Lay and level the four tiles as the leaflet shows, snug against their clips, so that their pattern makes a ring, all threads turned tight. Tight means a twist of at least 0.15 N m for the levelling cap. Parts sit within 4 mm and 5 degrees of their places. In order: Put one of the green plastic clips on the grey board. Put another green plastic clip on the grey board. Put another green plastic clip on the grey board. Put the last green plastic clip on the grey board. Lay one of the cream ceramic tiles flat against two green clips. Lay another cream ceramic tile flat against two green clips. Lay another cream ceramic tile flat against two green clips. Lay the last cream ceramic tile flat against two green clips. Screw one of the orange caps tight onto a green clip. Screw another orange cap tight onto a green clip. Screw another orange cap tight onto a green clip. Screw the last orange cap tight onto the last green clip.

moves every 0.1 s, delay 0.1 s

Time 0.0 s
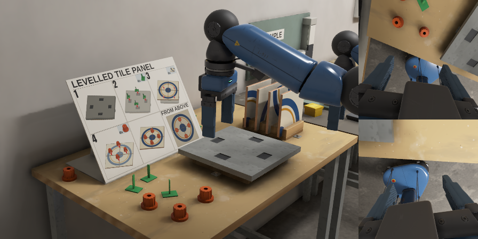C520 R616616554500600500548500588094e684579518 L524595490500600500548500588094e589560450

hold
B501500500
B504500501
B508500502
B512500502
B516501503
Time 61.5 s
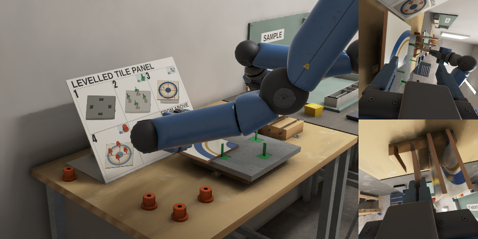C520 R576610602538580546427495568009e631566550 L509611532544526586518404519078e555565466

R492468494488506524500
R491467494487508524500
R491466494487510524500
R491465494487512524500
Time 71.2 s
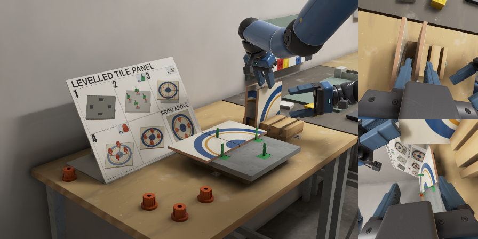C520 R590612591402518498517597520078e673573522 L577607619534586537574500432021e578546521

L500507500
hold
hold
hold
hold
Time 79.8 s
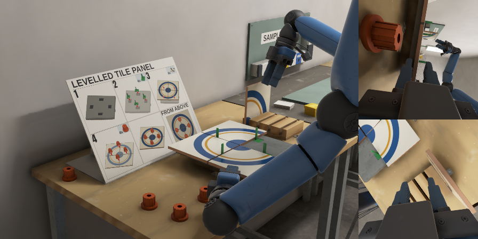C520 R576603619470593477456508589033e640563571 L535632504521508597506400506026e582574455

R490497527519474483500
R492498522515480486500
R494499515511487491500
R497499508506493496500
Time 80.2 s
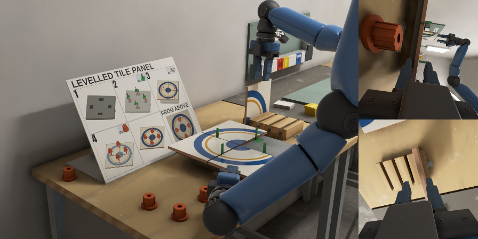C520 R572602629497600497429500570032e629556575 L535632504521508597506400506026e582574455

R500499502502498499497
hold
L501500500
hold
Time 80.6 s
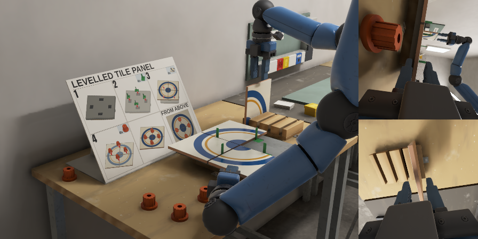C520 R572602630500600500426500567032e628556575 L535631504521508597507400506026e582574455

hold
hold
R500500500
hold
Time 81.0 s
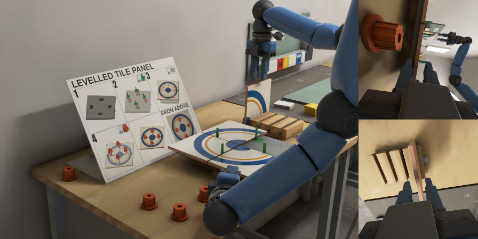C520 R572602630500600500426500567029e628556575 L535632504521508597506400506026e582574455

hold
R501505500500500500497
R501511500500500500491
R501516500
R500518500500501500500
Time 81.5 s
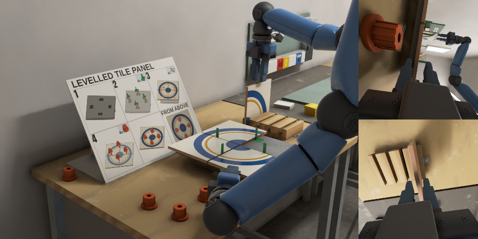C520 R572605630500600500426500567020e629556575 L535632504521508597507400506026e582574455

R500513500
R501506499
R501502499
R500501500
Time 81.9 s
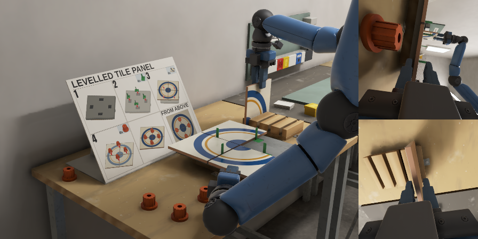C520 R572610630500600500427500568020e629557574 L535632504521508597507400506026e582574455

R500500500
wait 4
R500500499
hold
hold
hold
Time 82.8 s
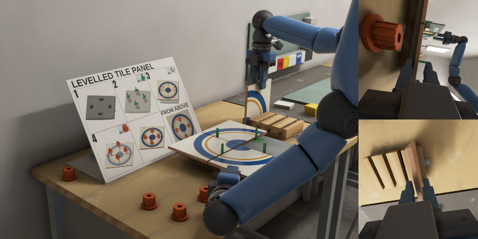C520 R572610630500600500427500568020e629557574 L535632504521508597507400506026e582574455

R500499500500500500480
hold
hold
hold
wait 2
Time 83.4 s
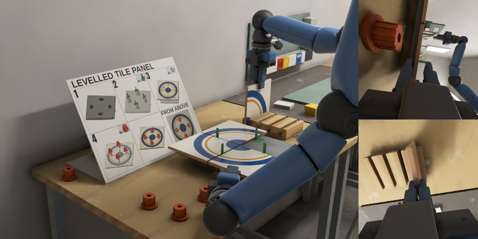C520 R572610630500600500427500568009e629557574 L535632504521508597507400506026e582574455

R500496500
R500490500
R500481498500500501500
R501472495499502503500
R502468486496508507500
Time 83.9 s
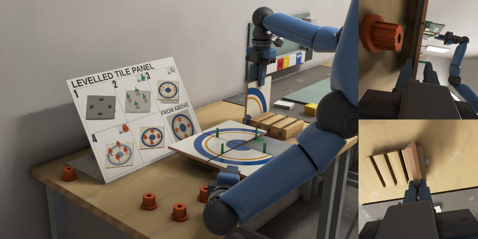C520 R572605630499600499427499568009e630557574 L535632505521508597506400506026e582574455

R504470473491515513500
R506478463486521516500
R507488458482524516500
R507498457478526514500
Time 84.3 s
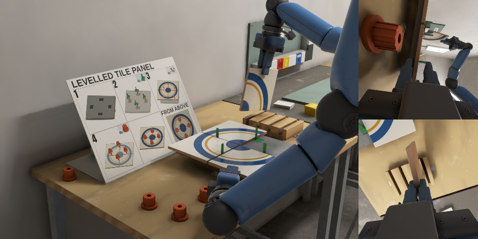C520 R573594617477596487447499585009e640565568 L535632504521507597506400506026e582574455

R507505457475526512500
R507508457472525509500
R507509458469524506500
R507508459467522503500
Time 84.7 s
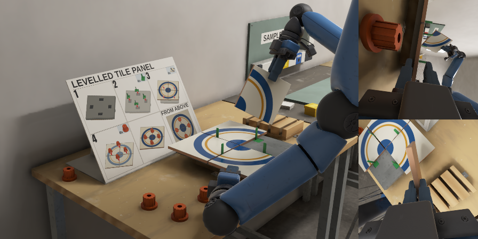C520 R577597598452581465481529594009e653571556 L535632504521508597506400506026e582574455

R507507459466519501500
R508508460465517500500
R509511461464514499500
R509518462463510498500
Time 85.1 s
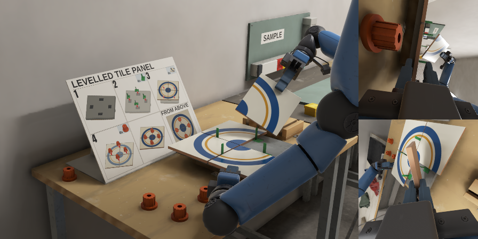C520 R580601580438556445505573569009e662574546 L535632504521508597506400506026e582574455

R509526463463507498500
R508527469467505498500
R506522477476503498500
R504513486486501499500
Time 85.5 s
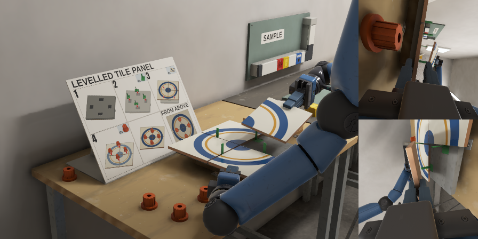C520 R583612565433525430513597522009e664574542 L535632504521508597507400506026e582574455

R502504494494500500500
hold
hold
R500505499499499501500
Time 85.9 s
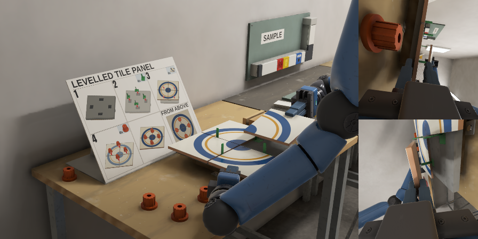C520 R584614563433520428514598515009e664574542 L535632504521508597506400506026e582574455

R500513499
R500521500
R500525501499500501500
R499519500
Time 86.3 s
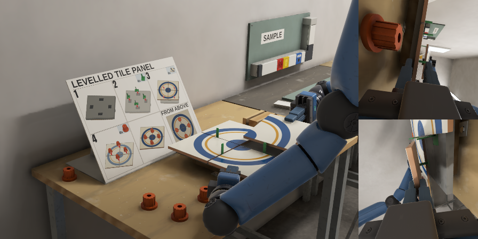C520 R584622563434520427513598514009e661574547 L535632504521508597506400506026e582574455

R498510500
R498505499
R498502499499499501540
R499500500499500501540
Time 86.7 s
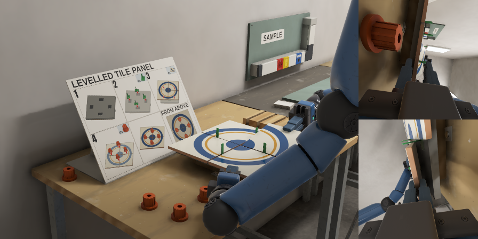C520 R583627563434519427513598514009e659573549 L535632504521508597506400506026e582574455

R500499500499500500540
R500499500500500500540
R500500500500500500540
hold
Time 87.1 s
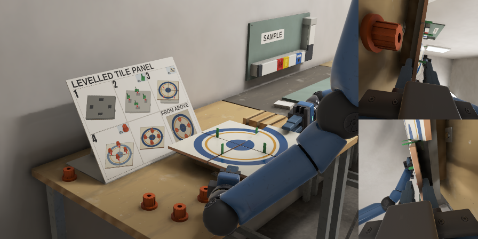C520 R582627563434519427513598514034e659573549 L535632504521508597506400506026e582574455

hold
hold
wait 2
R500500499
R499502498
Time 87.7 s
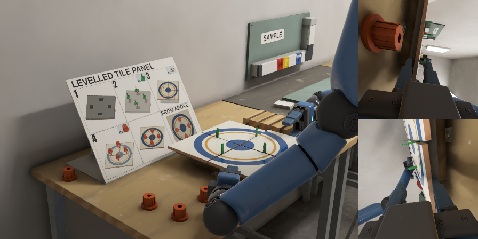C520 R582627563434518427513598513053e659573550 L535632504521508597506400506026e582574455

R499503498
R499504499
R499505499
R500504499
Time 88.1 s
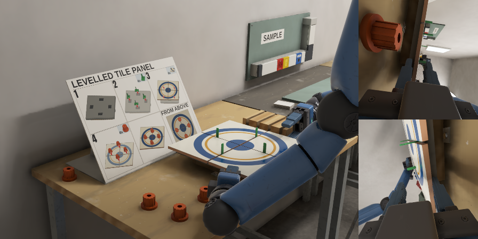C520 R582629562434518427512598513053e658573551 L535632504521508597507400506026e582574455

R500503500
hold
hold
hold
